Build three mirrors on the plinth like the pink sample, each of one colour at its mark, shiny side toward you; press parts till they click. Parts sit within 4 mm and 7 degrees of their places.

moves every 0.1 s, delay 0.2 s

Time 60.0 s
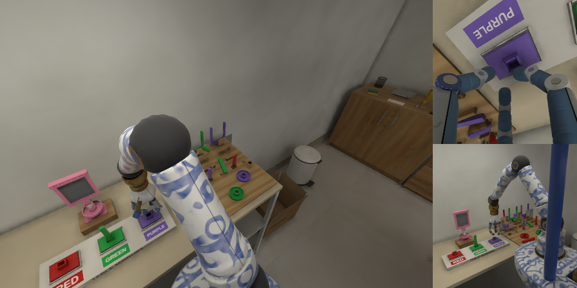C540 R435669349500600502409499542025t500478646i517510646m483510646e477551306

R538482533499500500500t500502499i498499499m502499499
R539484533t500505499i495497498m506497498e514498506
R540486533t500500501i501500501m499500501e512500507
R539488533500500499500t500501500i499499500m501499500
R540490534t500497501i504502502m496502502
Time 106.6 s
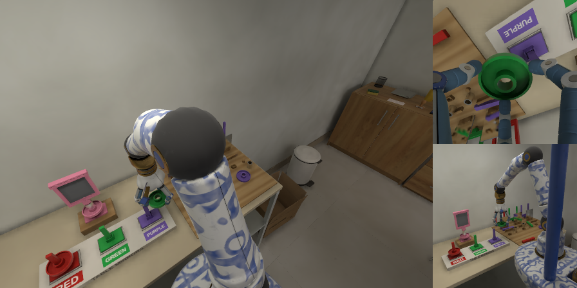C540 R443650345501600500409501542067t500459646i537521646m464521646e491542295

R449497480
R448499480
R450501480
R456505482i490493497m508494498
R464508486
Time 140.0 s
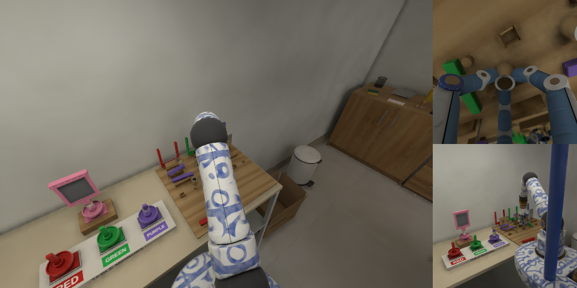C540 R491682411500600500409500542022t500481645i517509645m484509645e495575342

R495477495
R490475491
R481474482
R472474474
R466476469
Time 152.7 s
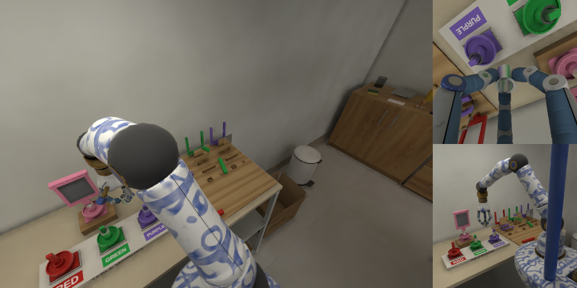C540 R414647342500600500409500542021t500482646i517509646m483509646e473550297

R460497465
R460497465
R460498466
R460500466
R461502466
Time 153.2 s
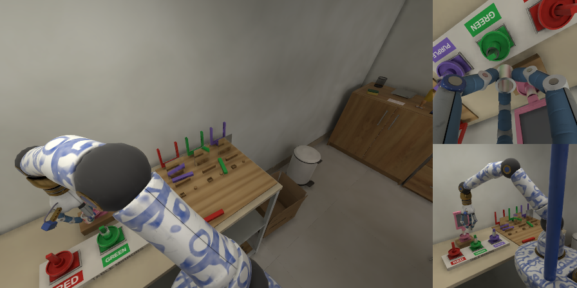C540 R392644323501600500409501542021t500482646i517509646m483509646e462555291

R466506470m509494495
R473509477
R482510485
R490510492
R496506497
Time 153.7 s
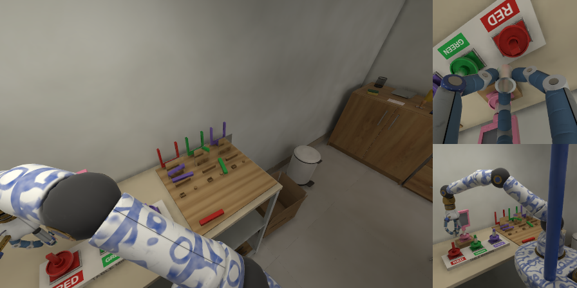C540 R373647306501600500409501542021t500482646i517509646m483509646e450566287

hold
hold
hold
R500500500
R500502498
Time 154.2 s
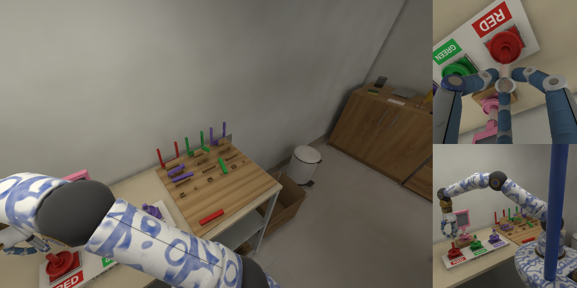C540 R370649304500600500409500542021t500482646i517509646m483509646e447568286

R501505494
R501507493
R501508494
R500508497
R500506499
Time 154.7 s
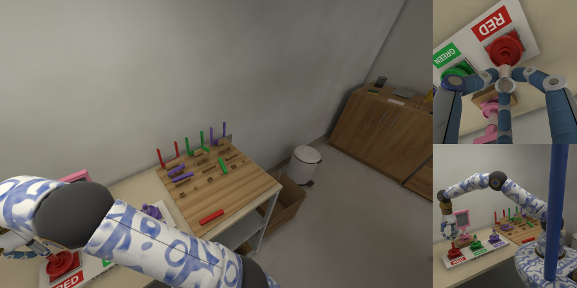C540 R370652302500600500409500542021t500482646i517509646m483509646e447568285

R500504500
R500505500
R500507500
R500509500
R500511500e497503497
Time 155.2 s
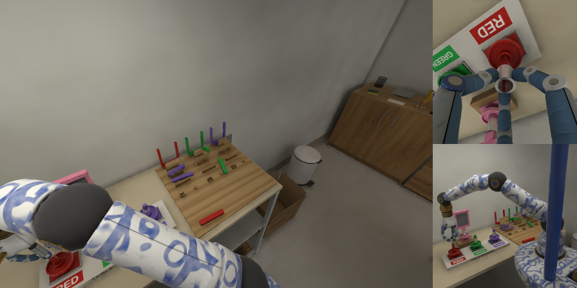C540 R370655301500600500409500542021t500482646i517509646m483509646e447569285

R501514500e496504497
R500517499
R500517500t500508496i491494496m509495496
R500515500
R501513500
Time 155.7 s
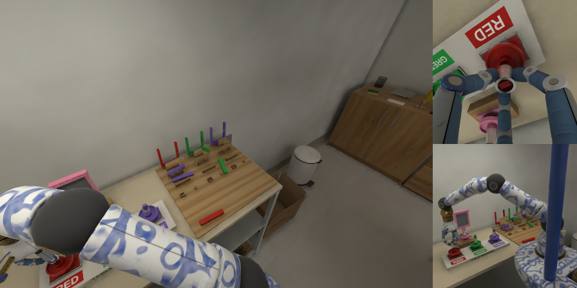C540 R370663301500600500409500542021t500482646i517509646m483509646e445571284

R500509500
R500504501
R500501500
R500501500
hold
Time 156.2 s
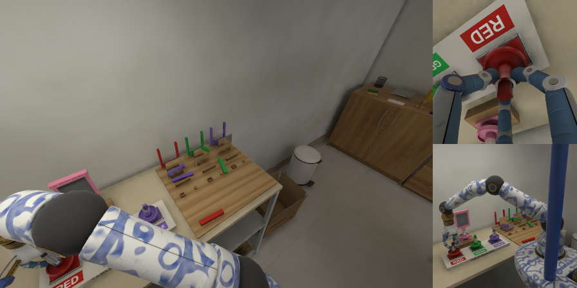C540 R370668301500600500409500542021t500482646i517509646m483509646e443573285

hold
Rt500504498i495497498m504497498
Rt500501500i499500500m501500500
Rt500499500i501501500m499501500
Rt500499500i502501500m499501500
Rt500498500i502501500m498501500
Rt500497500i502501500m498501500
Rt500497500i503501500m497502500
Rt500497500i502501500
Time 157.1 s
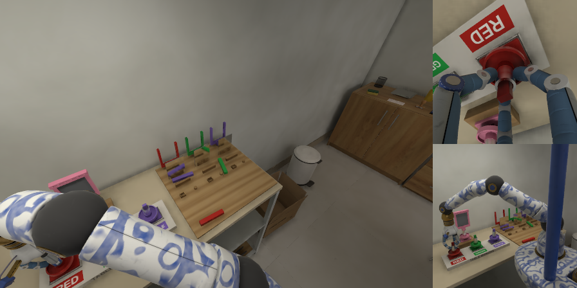C540 R370668301500600500409500542027t500479646i519511646m481511646e443573285

Rt500497500i502501500
Ri501501500
R501495500i501501500
R501486500
R502476503t500494500i505503500m495503500
R505467507t500488500i510506500m490506500
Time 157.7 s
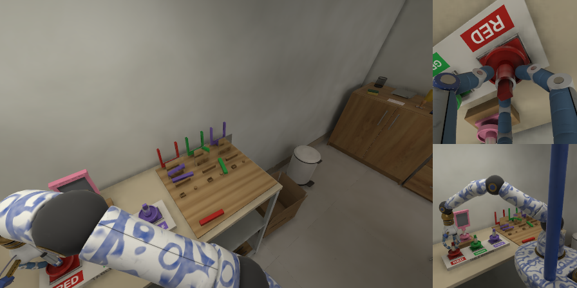C540 R370667301500600500409500542034t500475646i522512646m479512646e444573284

R512462514500502501500t500484500i514508500m486508500
R520462522500503502500t500483500i516509500m484509500
R526466530501503502500t500482500i516510500m483510500
R530473535501504501500t500482500i516510500m483510500
R532479536501505501500t500482500i516510500m483510500
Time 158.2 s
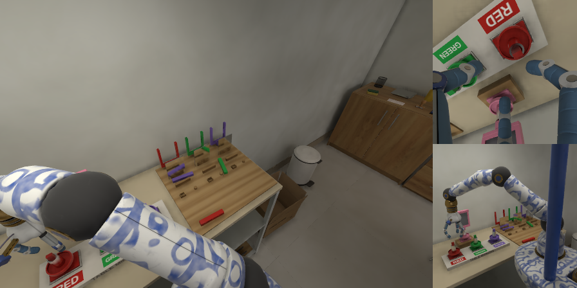C540 R376649309497600500410497544069t500456646i537521647m464521646e452563286

R534483537502505502500t500482500i517510500m484510500
R536486538502504502500t500483500i516509500m484509500
R537488538501504502500t500488500
R538491538501505502500
R538493538502505501500
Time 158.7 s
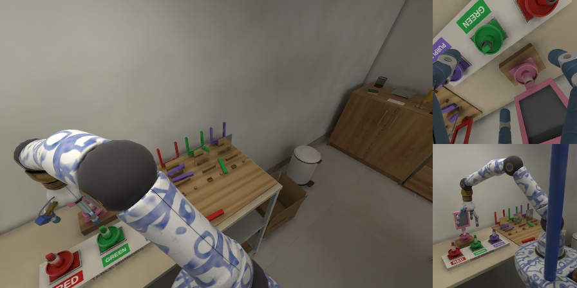C540 R394638329493600503414492551127t500428647i562536647m438536647e466552290

R538494538502505501500
R538495538502505502500
R538497538502505502500
R537498538502505502500
R537498539502505502500
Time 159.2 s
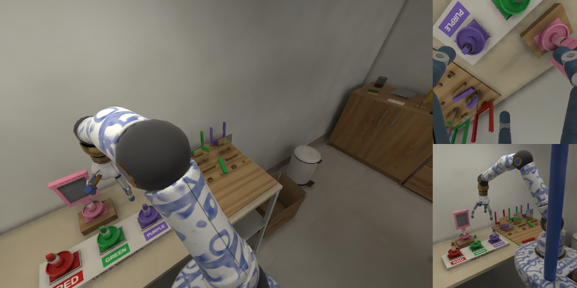C540 R415635350489599507420487559134t500424647i565537647m435537647e479546294

R538499539502505501500
R537500539502505501500
R536501540503505502500
R535502541503505502500e504504513
R534502541502505502500e502506516
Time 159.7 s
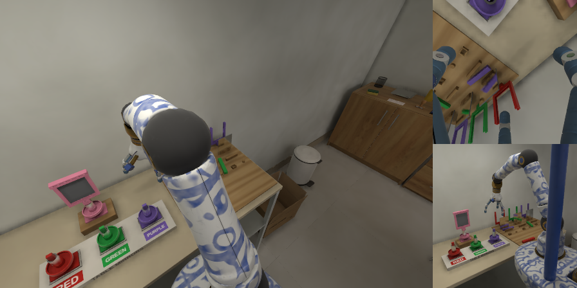C540 R435635372486598511426482565134t500424647i565537647m435537647e486545300

R532502542502505502500
R532503543503505502500
R531504543503505502500
R530505544503505502500
R528506545503505502500
